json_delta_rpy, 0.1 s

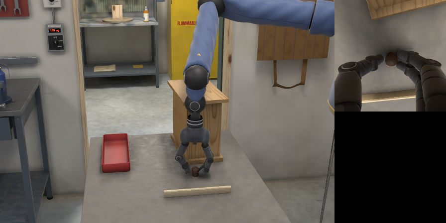R 685 31 30, -1 1 -100, -100 0 1, 30, tips 0 -27 176, 15 26 178, -15 26 178. Base. Camera 668 1509 797, 8 -94 -34, -100 -8 -1

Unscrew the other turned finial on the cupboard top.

{"arm": {"grip": 0.23}}
